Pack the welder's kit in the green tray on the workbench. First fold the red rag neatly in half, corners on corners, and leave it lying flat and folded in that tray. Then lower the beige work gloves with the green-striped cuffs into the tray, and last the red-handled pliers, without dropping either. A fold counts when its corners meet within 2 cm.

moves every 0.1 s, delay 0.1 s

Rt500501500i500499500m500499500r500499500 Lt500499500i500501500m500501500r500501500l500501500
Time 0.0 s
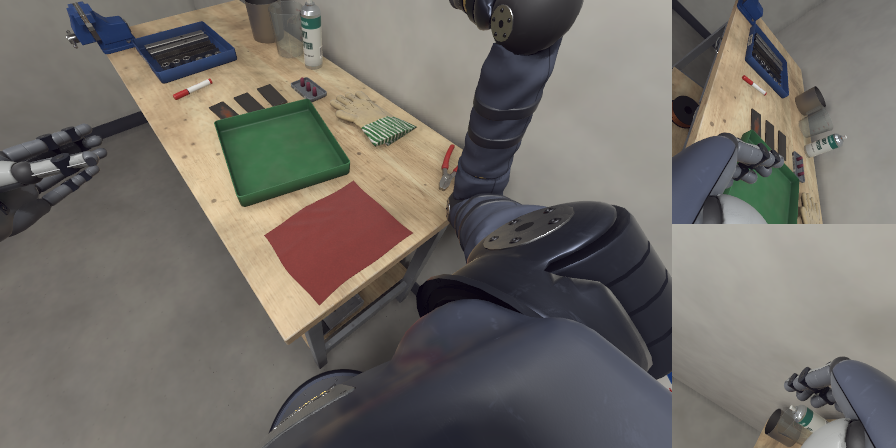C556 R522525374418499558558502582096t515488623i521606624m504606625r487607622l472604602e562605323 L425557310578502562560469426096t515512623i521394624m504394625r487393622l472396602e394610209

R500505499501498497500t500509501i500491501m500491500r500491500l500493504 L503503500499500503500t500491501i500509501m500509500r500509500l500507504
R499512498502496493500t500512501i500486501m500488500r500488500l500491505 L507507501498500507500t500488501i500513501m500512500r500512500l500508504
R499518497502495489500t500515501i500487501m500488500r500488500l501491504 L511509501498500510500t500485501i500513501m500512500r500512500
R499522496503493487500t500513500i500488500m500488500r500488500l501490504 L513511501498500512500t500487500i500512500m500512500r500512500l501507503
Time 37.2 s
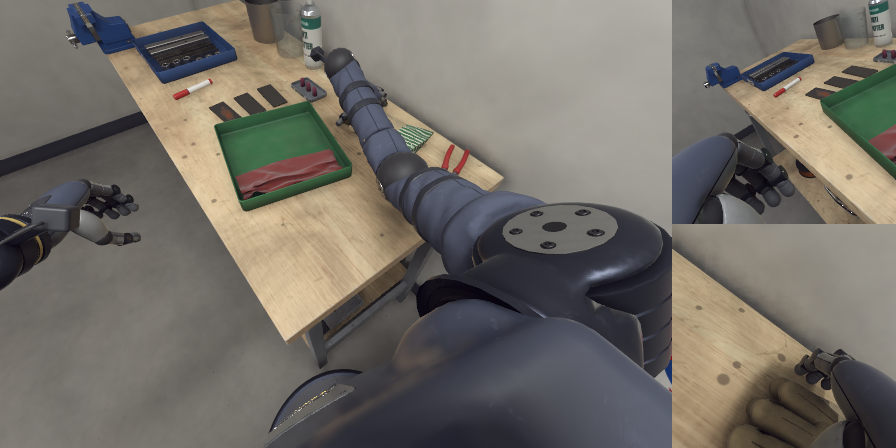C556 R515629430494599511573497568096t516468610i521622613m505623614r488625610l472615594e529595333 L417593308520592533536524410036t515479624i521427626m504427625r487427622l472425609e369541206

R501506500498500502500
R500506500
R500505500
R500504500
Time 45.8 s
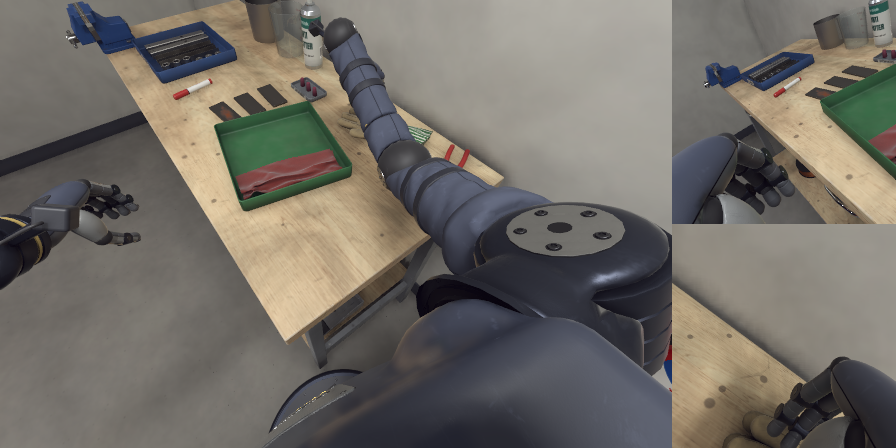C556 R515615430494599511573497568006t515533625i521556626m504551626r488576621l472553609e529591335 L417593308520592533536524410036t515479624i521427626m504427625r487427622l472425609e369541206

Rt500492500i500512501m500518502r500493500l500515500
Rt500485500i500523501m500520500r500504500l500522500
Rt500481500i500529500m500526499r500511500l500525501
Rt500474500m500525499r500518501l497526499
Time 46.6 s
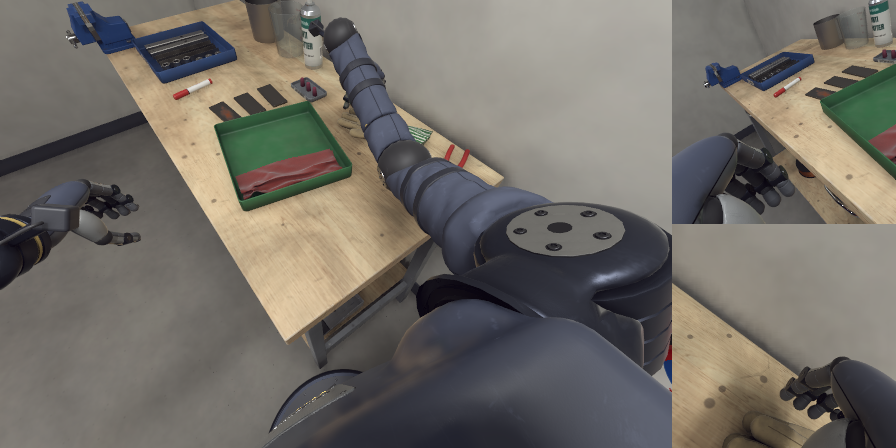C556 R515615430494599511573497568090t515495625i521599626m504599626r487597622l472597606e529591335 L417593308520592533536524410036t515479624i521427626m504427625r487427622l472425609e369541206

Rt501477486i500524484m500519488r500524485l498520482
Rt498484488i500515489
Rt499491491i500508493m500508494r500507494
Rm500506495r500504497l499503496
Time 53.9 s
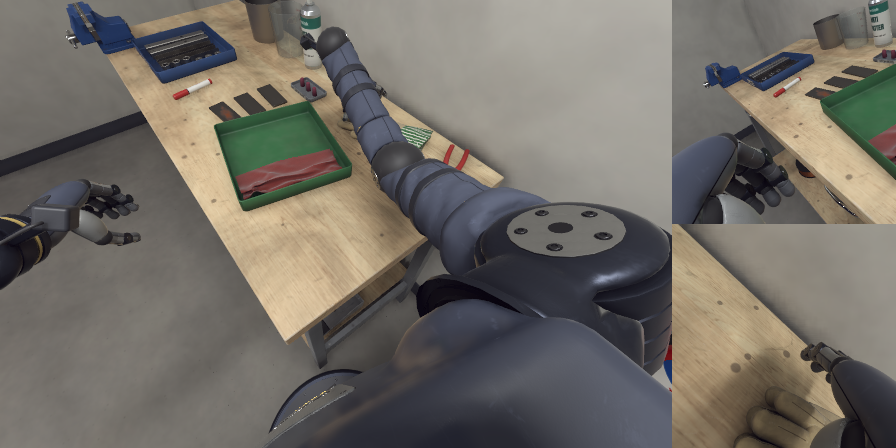C556 R510622426495600498567505574096t498504623i524636604m504640612r484635608l462623585e526591335 L417593308520592533536524410036t515479624i521427626m504427625r487427622l472425609e369541206

Rt496501499i501499501
hold
R500499500i500503497
hold
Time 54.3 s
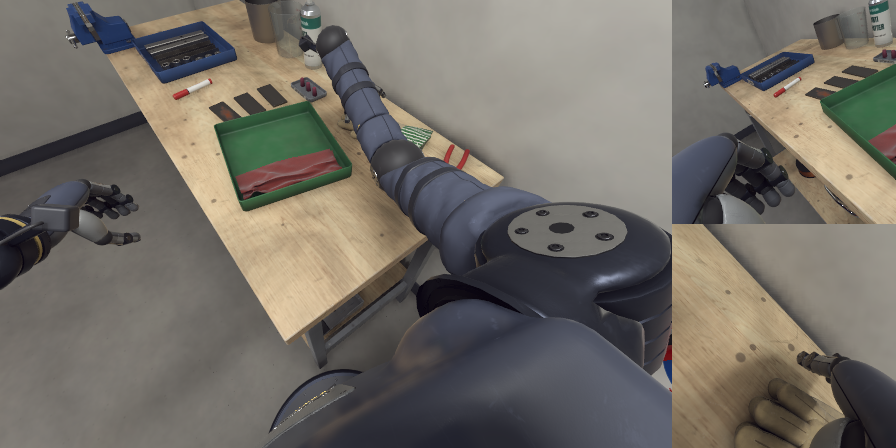C556 R510622424495600494565507576096t493506622i525632609m504640614r484635608l462623585e526590335 L417593308520592533536524410036t515479624i521427626m504427625r487427622l472425609e369541206

hold
Rt501485498
Rt504486499
Rt507486499
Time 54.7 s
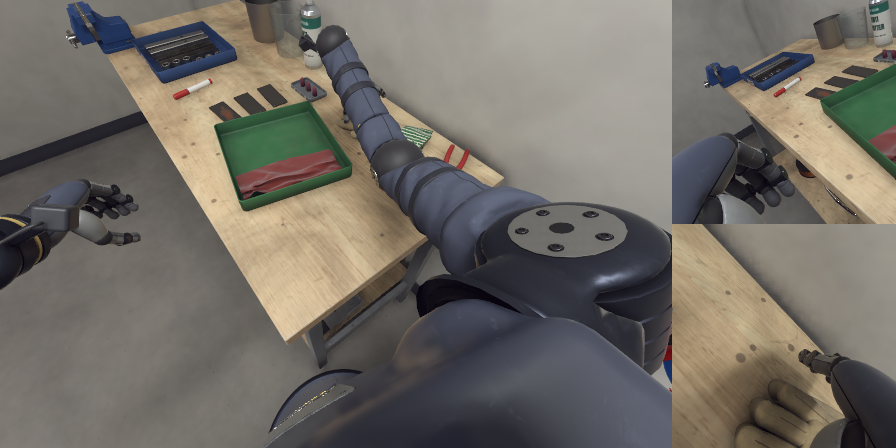C556 R510622424495600494565507575096t493498622i525635607m504640614r484635608l462623585e526590335 L417593308520592533536524410036t515479624i521427626m504427625r487427622l472425609e369541206

Rt512492500
Rt513494501
Rt513496501
Rt513497501
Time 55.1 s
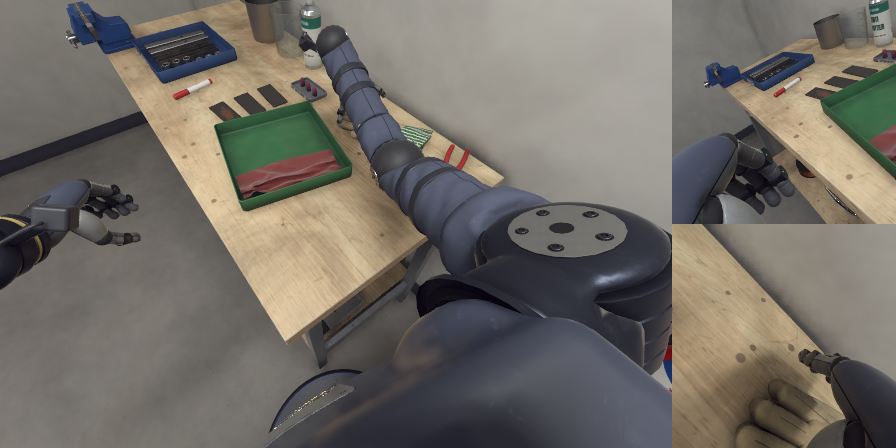C556 R510622424495600494565507575096t508487622i525635607m504640614r484635608l462623585e526590335 L417593308520592533536524410036t515479624i521427626m504427625r487427622l472425609e369541206

Rt510498500i500502498
hold
Rt502500500
hold
hold
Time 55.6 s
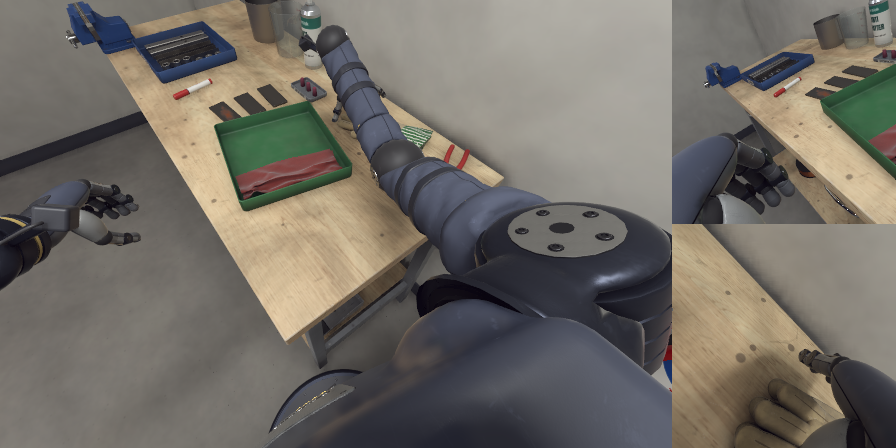C556 R510622424495600494565507575096t520485622i525635606m504640614r484635608l462623585e526590335 L417593308520592533536524410036t515479624i521427626m504427625r487427622l472425609e369541206

Rt500498499m500499500l501500500
Rt498490495i498499500m500500498r501501497l504501499
Rt496483489i497497501m500493496r503497498l507500500
Rt495483487i497496501m500489497r503494500l507500501
Rt496489490i498498497m500495496r502498498
Rt499495494i499499497m500499497r500500498l501501499
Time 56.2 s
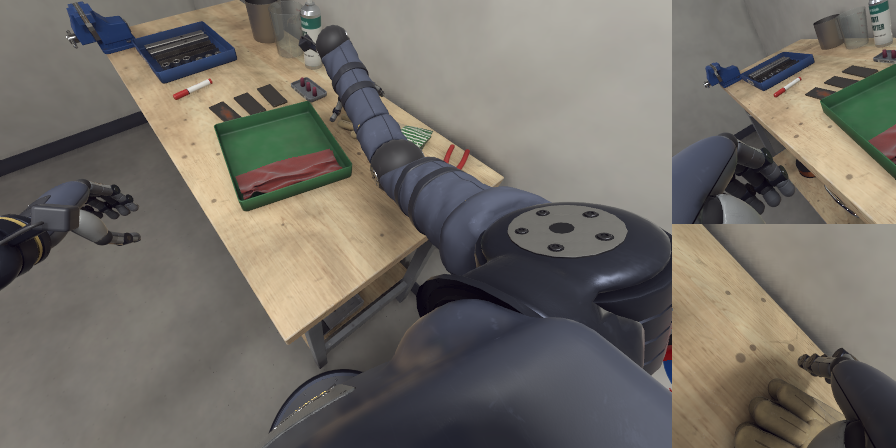C556 R510622424495600494565507575096t516469612i522631610m504631611r487631606l468624584e526590335 L417593308520592533536524410036t515479624i521427626m504427625r487427622l472425609e369541206

Rm500501498r500501498
hold
hold
Rt487509508
Rt488518513
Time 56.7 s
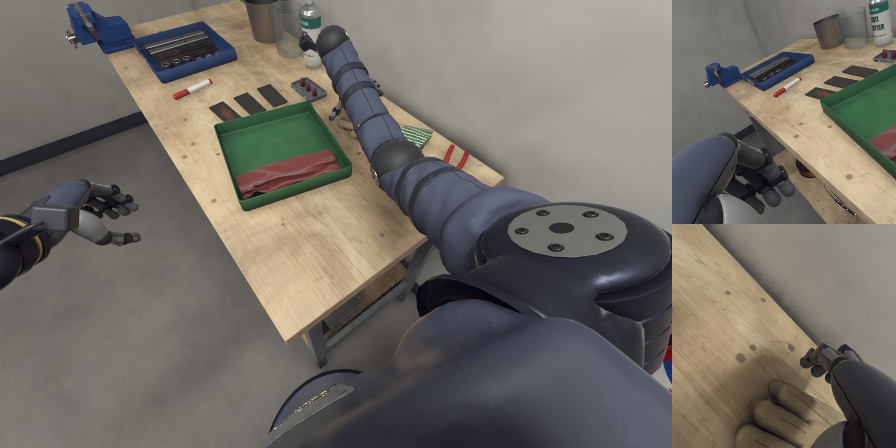C556 R510622424495600495565507575096t514464607i521630607m504630608r487631604l470624585e526590335 L417593308520592533536524410036t515479624i521427626m504427625r487427622l472425609e369541206

Rt487519510
Rt492513505
hold
hold
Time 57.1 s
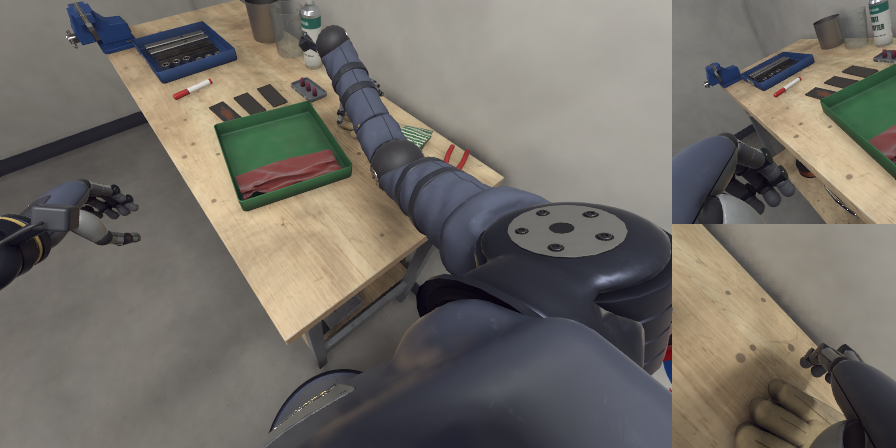C556 R510622424495600495565507575096t498485619i521630607m504630608r487631604l470624585e526590335 L417593308520592533536524410036t515479624i521427626m504427625r487427622l472425609e369541206

hold
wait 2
Rt516499503
hold
Rt517499502
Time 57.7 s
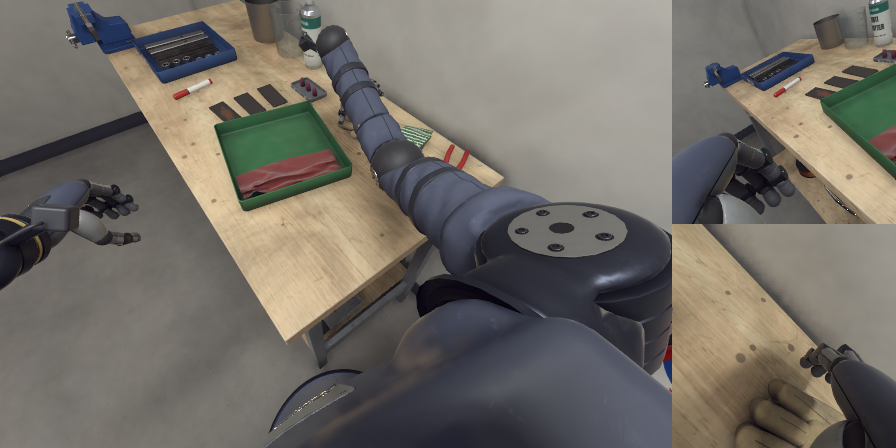C556 R510622424495600495565507575096t502485620i521630607m504630608r487631604l470624585e526590335 L417593308520592533536524410036t515479624i521427626m504427625r487427622l472425609e369541206

Rt510499501
hold
hold
hold
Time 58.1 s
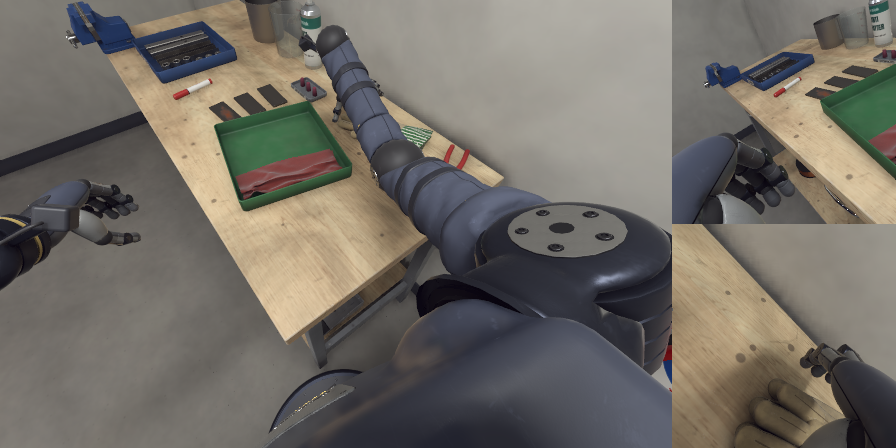C556 R510622424495600494565507575096t520484622i521630607m504630608r487631604l470624585e526590335 L417593308520592533536524410036t515479624i521427626m504427625r487427622l472425609e369541206

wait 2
R499505505503503502500
R498510510505505505500
R498512507504503504500
R499512502
